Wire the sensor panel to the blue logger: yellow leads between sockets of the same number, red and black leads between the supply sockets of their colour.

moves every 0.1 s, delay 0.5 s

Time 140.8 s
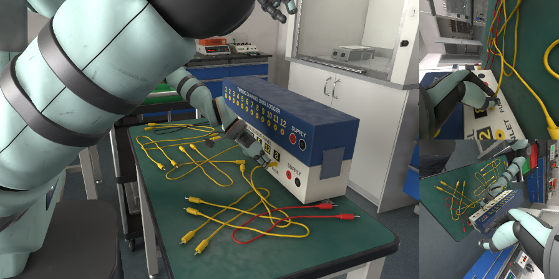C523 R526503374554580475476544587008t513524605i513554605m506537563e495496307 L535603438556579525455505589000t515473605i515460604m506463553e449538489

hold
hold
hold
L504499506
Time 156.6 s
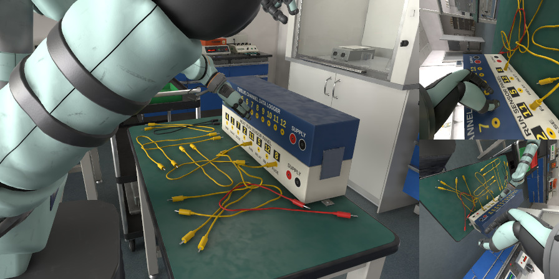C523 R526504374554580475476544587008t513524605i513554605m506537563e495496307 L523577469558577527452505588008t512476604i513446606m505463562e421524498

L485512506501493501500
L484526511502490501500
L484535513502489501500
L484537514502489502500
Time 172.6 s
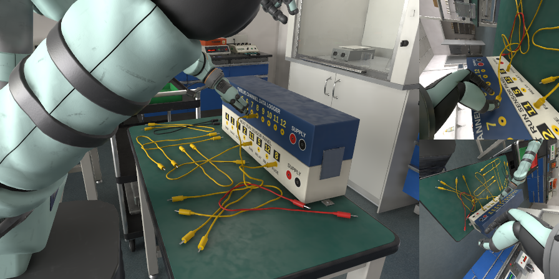C523 R526504374554580475476544587008t513525605i513554605m506537563e495496307 L522574469561576525456505590008t512476604i513446605m506463562e419520497

hold
hold
Lt500496500i500505500
hold
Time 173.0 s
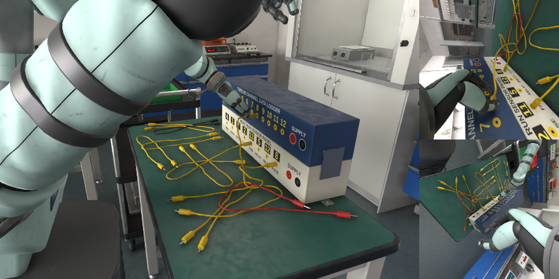C523 R526504374554580475476544587008t513525605i513554605m506537563e495496307 L523577469560577524457505590008t512476604i513446605m506463562e420521498

Lt500496500i500505500
Lt500496500i501506500
Lt500496500i501505500
Lt500496500i501506499
Lt500499500i500503499
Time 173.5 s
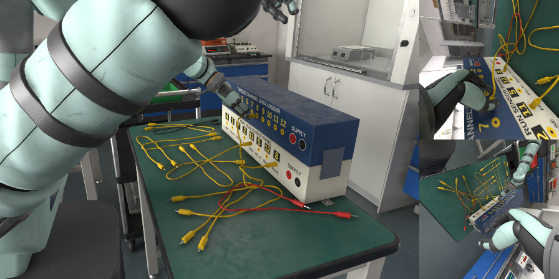C523 R526504374554580475476544587008t513525605i513554605m506537563e495496307 L522577469560577524457505590005t512474604i513448606m506463562e420522498

Lt501495499i501507498
Lt501490497i502511496m500500498
Lt501488496i502513495m500500497
Li502513495
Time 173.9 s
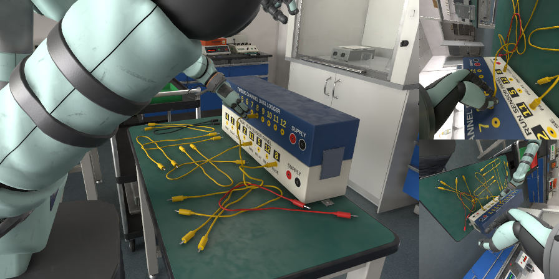C523 R526504374554580475476544587008t513525605i513554605m506537563e495496307 L522577469560577524457505590000t513470605i514453606m506463562e420522498

Lm500500497
hold
Lm500500497
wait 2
L500498498500499500500m500500498e505494497
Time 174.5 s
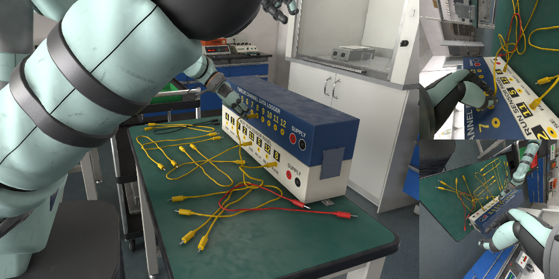C523 R526504374554580475476544587008t513525605i513554605m506537563e495496307 L522577469560577524457505590000t513469605i514455606m506463558e420522498

L501499497500496500500e506491496
L503498498500496500500e508493496
L505498499500498500500m500499498e508496497
L506498500e508499498
L508499502501499499500e508502499
L509500503
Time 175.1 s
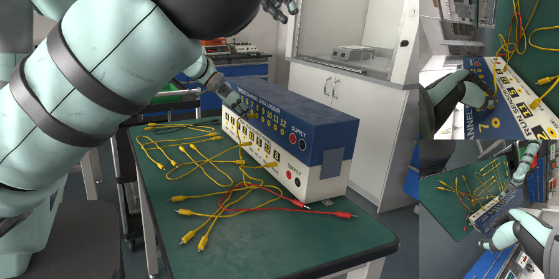C523 R526504374554580475476544587008t513525605i513554605m506537563e495496307 L522577469559577525456505590000t513469605i514455606m506463555e421520497

L509500503
L509500504
hold
hold
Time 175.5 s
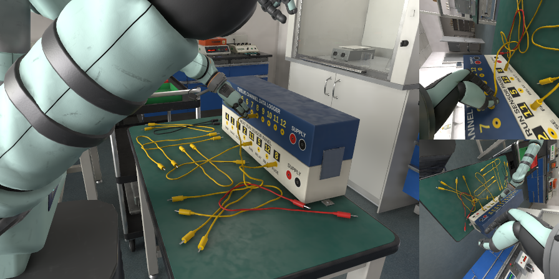C523 R526503374554580475476544587008t513525605i513554605m506537563e495496307 L523577469558577526453505588000t513471605i514457605m506462553e422518496

hold
L502499503
L500499502
L497499500
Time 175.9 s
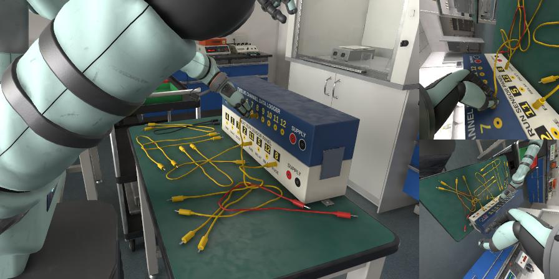C523 R526504374554580475476544587008t513525605i513554605m506537563e495496307 L525577469558577527453505588000t514471605i515458605m506462553e424519496

L496500499
L496499499
L497497499500500500500
hold
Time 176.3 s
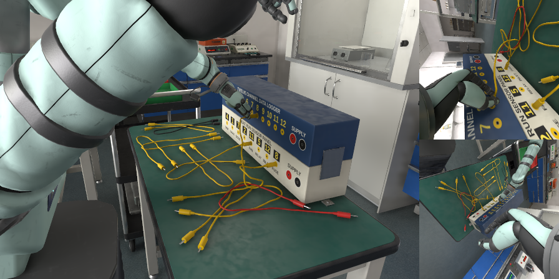C523 R526504374554580475476544587008t513524605i513554605m506537563e495496307 L525577469559576527453505588000t514471605i514457605m506462553e424519496

L498498499
hold
Lt502493497i501507497m500500502
Lt502501499i500497499m500500504
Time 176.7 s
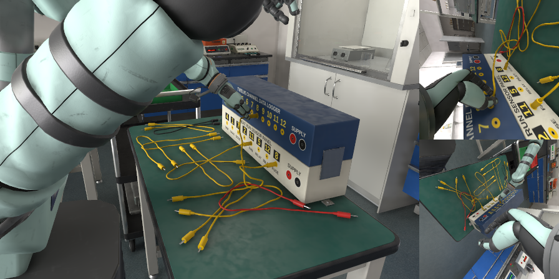C523 R527504374554580475476544587008t513525605i513554605m506537563e495496307 L524577469559576527453505588000t512469604i514456605m506462553e423518496

Lt501506500i499491500m500502507
Lt501507501i499491500m500501507
Li499493500
Lt500502500
Li500499500m499500501
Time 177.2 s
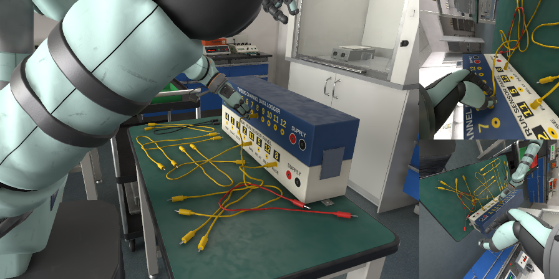C523 R526504374554580475476544587008t513525605i513554605m506537563e495496307 L524577469559576527453505588000t511469604i514455606m506462553e422519496

hold
Lm500500501
hold
hold
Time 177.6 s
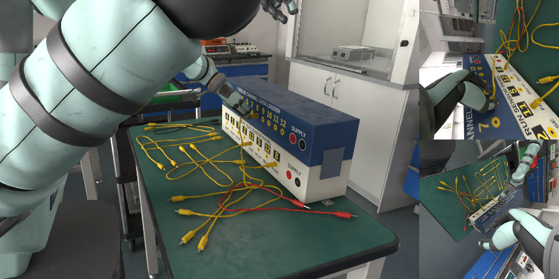C523 R526504374554580475476544587008t513525605i513554605m506537563e495496307 L524577469559576527453505588007t512475605i513447605m506463561e422519496

L499497498
L498495498
L496491497
L492483495
L490474492501501501500
L488466490503502502500
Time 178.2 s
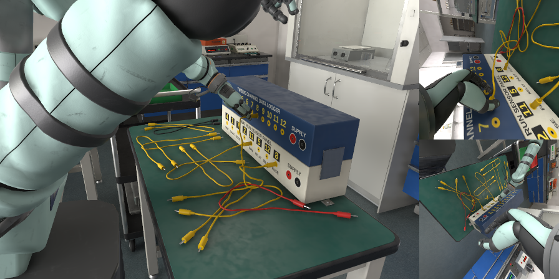C523 R526504374554580475476544587008t513524605i513554605m506537563e495496307 L524577469559576527453505588008t512475604i513446605m505463562e422519496

L487460489504502504500
L487455488505503505500e494485494
L487452487506504506500e497483493
L485451486506505506500e499485493
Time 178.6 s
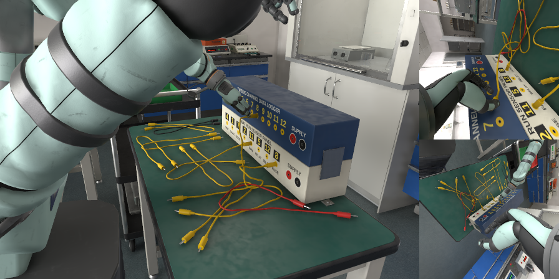C523 R526504374554580475476544587008t513525605i513554605m506537563e495496307 L522573468559576527453505588008t512475604i513446605m506463563e420517496

L484452484506505506500e500484492
L482453483507504506500e502482490
L482452483507504506500e504483490
L482453483507505506500e508487491
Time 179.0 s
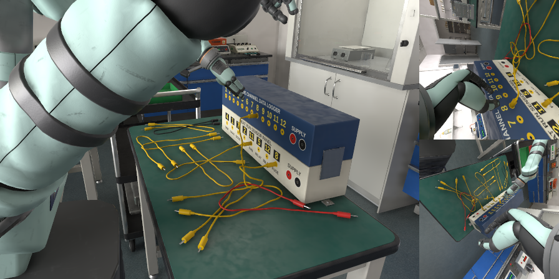C523 R526504374554580475476544587008t513525605i513554605m506537563e495496307 L517557464556578529456498590008t512475604i513446605m506463563e415513495

L482454483507504505500e510488491
L483457484506504505500e512487490
L485462485506504505500e513488490
L488472489505503503500e512492492
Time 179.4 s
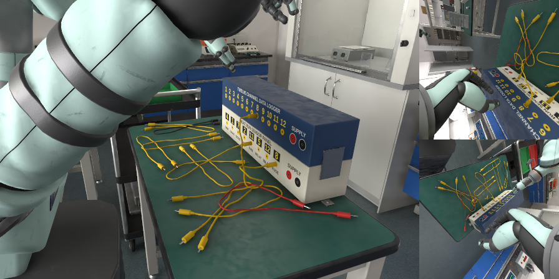C523 R526504374554580475476544587008t513525605i513554605m506537563e495496307 L509536459551579533463485592008t512475604i513446605m506463563e413506492

L492482493503501502500
L496491496
hold
L499498499
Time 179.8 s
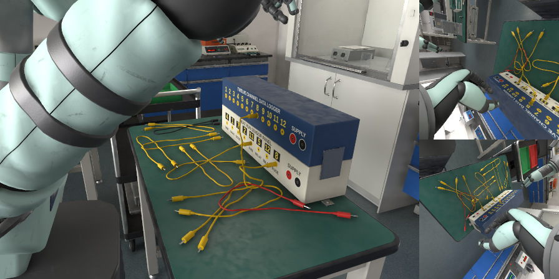C523 R526504374554580475476544587008t513525605i513554605m506537563e495496307 L501517452547579538471473592008t512475604i513446605m506463563e416500488

hold
B500501500
B499508502
B498522507
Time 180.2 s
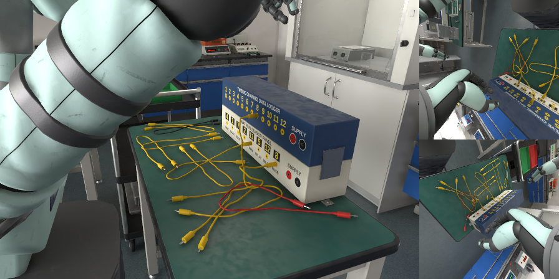C523 R526504374554580475476544587008t513525605i513554605m506537563e495496307 L498509449546579541474468591008t512475604i513446605m506463563e419497485

B496537511
B495548514
B494554515
B494555516
B495550515
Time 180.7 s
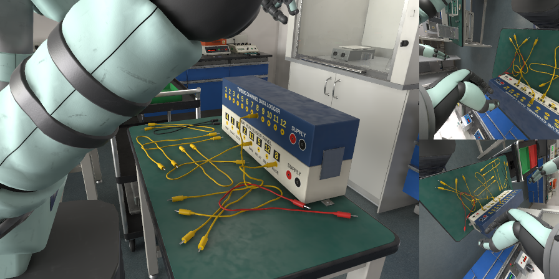C523 R526504374554580475476543587008t513524605i513554605m506537563e495496309 L498508449545579541474467591008t512475604i513446605m506463563e418497486

B496541512
B497528508
B498513504
hold
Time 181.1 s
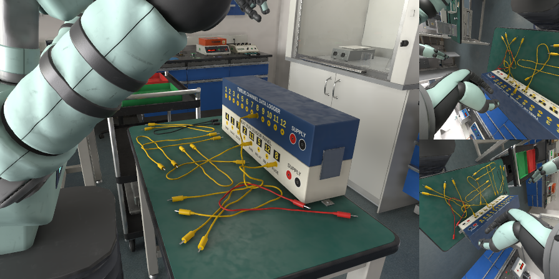C523 R518504400555580477472544585008t513524605i513554605m506537563e489495331 L486509473544579543470468590008t512475604i513446605m506463563e405498506

hold
hold
hold
hold
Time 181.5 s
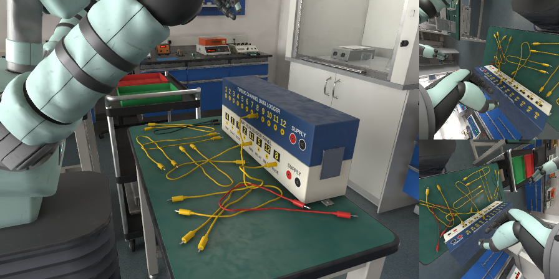C523 R509504422556580479469544584008t513525605i513554605m506537563e484496351 L475509494542579544467468589008t512475604i513446605m506463563e394497522

hold
hold
hold
hold
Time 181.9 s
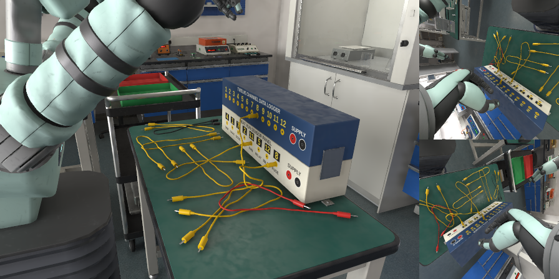C523 R510504420556580479469543585008t513525605i513554605m506537563e484496352 L476508492542579545467467589008t512475604i513446605m506463563e393497523

hold
R499499500
R499501502501501499500
R501505504502503498500e501501499
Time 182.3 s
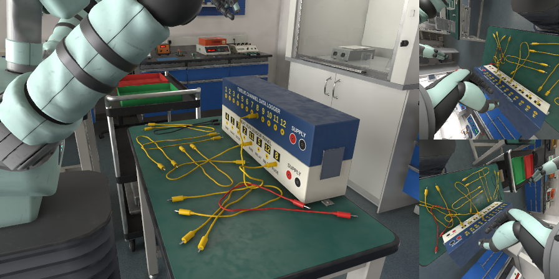C523 R509504422556580479469544584008t513525605i513554605m506537563e484496352 L475509494542579544467468589008t512475604i513446605m506463563e393497523

R503508506503504497500e500501498
R505511508505504496500e501502497
R507515511506504494500e502503495
R509518514508503493500e502502494
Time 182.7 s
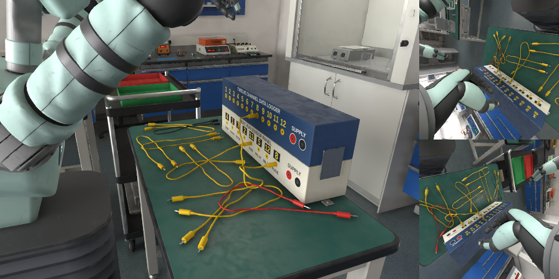C523 R509504421556580479469544584008t513525605i513554605m506537563e484496352 L475508493542579544467468589008t512475604i513446605m506463563e393497523

R510521516510502491500e502503492
R510524517511500490500e502504491
R509526518511496489500e501503490
R506528519512491488500e501503490
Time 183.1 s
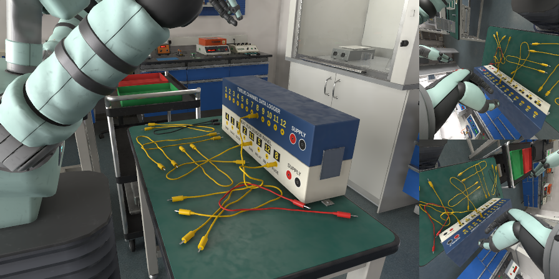C523 R511508425559578480476541588008t513525605i513554605m506537563e484496351 L475509494542579544467468589008t512475604i513446605m506463563e393498523

R501529519513487488500e502505488
R496526519515484489500e502505488
R493516519518482490500e501504488
R491505519520479490500e501504489
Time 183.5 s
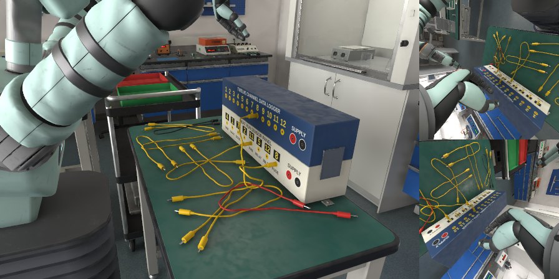C523 R516517432568572487484532593008t513525605i513554605m506537563e484497347 L475509494542579544467468589008t512475604i513446605m506463563e393497523

R486497517520476491500e501505489
R478496512518472493500e500504490
R469502504513469495500
R461511495506466498500e499503491
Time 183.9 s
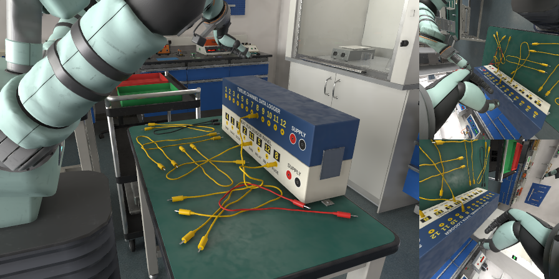C523 R518530442580559513472518594008t513525605i513554605m506537563e484498342 L475508494542579544467468589008t512475604i513446605m506463563e393497523

R457519486500465500500e498500493
R456526477494466500500e498500493
R462529469490468501500e499502494
R469530465486472501500e500502496
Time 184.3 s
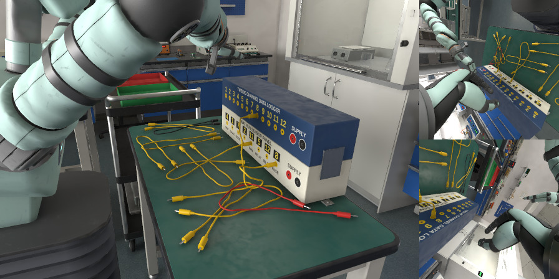C523 R512530451574538555441498581008t513525605i513554605m506537563e484499337 L475509494542579544467468589008t512475604i513446605m506463563e393497523

R477528463483476500500e499500496
R483527462482480499500e499500498
R488525462482483499500e500501499
R493520466482487500500
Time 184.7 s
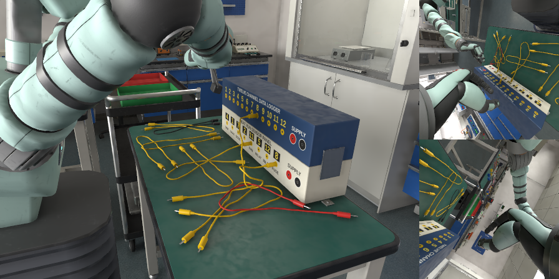C523 R493538447538536585409498542008t513525605i513554605m506537563e483500333 L475508493542579544467468589008t512475604i513446605m506463563e393497523

R496516470484490499500e501501501
R498513476487493499500
R499508482490495499500
R499503490494497500500
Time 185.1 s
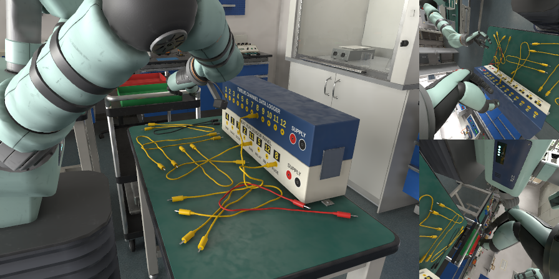C523 R481552431506556583400503506008t513525605i513554605m506537563e482501330 L475509493542579544467468589008t512475604i513446605m506463563e393497523

R499501496
hold
hold
hold
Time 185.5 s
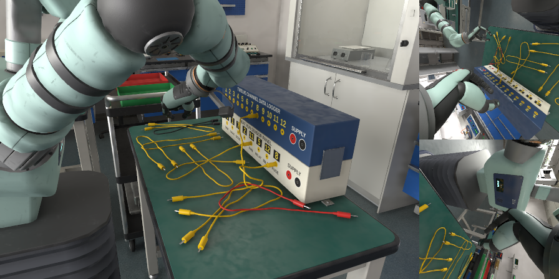C523 R478560418495573568401502490008t513525605i513554605m506537563e481501328 L475508493542579544467468589008t512475604i513446605m506463563e393497523

hold
R499498500
hold
R499498500
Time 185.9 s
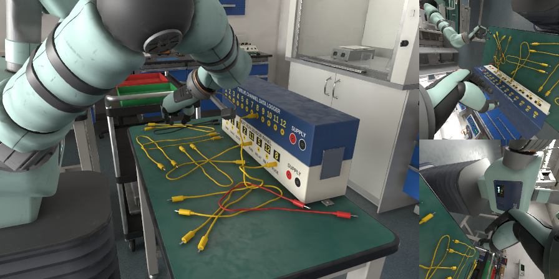C523 R478562415493576564401502487008t513525605i513554605m506537563e481501329 L475508493542579545467468589008t512475604i513446605m506463563e393497523

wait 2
R499501499500498500500
R499503499500495500500
R500507500500490499500
R501510500500486499500
R501512500500484500500
R500513500500483500500
R500514501500483500500
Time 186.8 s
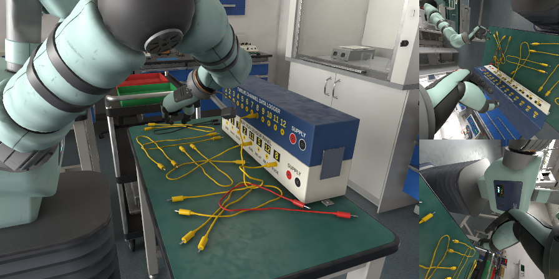C523 R478562415492576564401501486008t513525605i513554605m506537563e481501329 L475508493542579545467468589008t512475604i513446605m506463563e393497523

R500514500500482500500
R500514500500482500500
R500514500500482500500
R500513500500483500500
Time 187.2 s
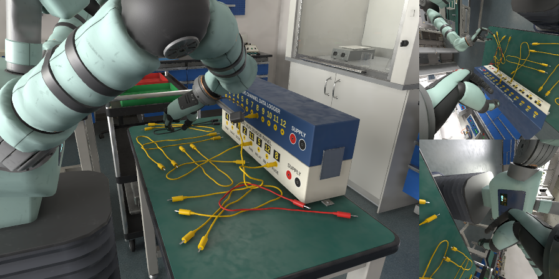C523 R478567415480577561406502467008t513525605i513554605m506537563e486503335 L475508493542579545467468589008t512475604i513446605m506463563e393497523

R500513501500483499500e505507526
R500514501500482499500e503506527
R500514500500482500500
R500514500500482500500
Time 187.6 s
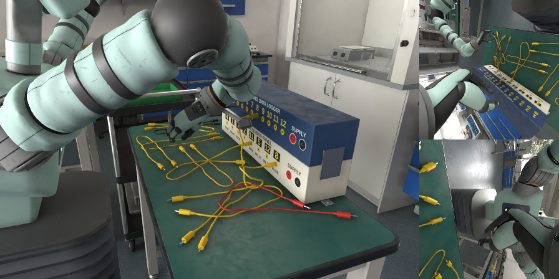C523 R478574415464576553418502442008t513525605i513554605m506537563e491507345 L475508493542579545467468589008t512475604i513446605m506463563e393497523

R500513501501482499500
R500514501501483499500
R500514500500483499500
R499514500500482500500
